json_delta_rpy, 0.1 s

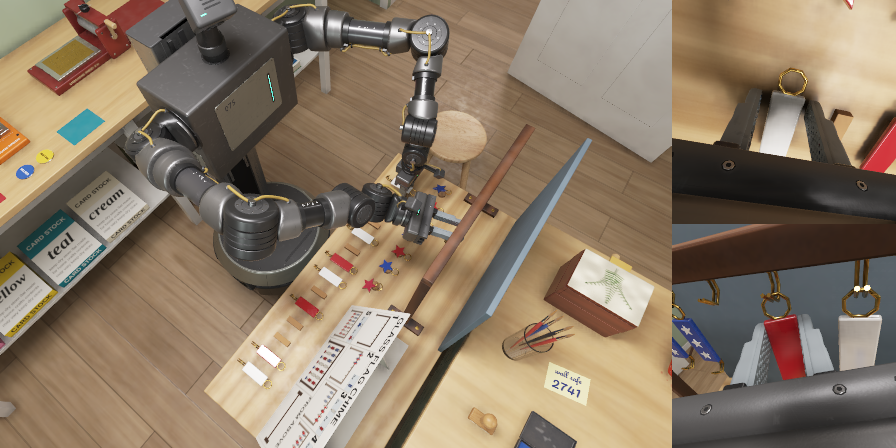R 749 19 304, 93 33 -14, 33 -94 -1, 27. L 529 220 14, 1 0 -100, 1 -100 0, 42. Base. Camera 767 -461 1143, -28 35 -90, 80 59 -2

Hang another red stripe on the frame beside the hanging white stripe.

{"right": {"position": {"x": 0.4, "y": -0.5, "z": 0.0}, "rotation": {"roll": 0.3, "pitch": 0.0, "yaw": 0.0}, "grip": 0.38}, "left": {"rotation": {"roll": 0.1, "pitch": 0.1, "yaw": 0.1}, "grip": 0.24}}
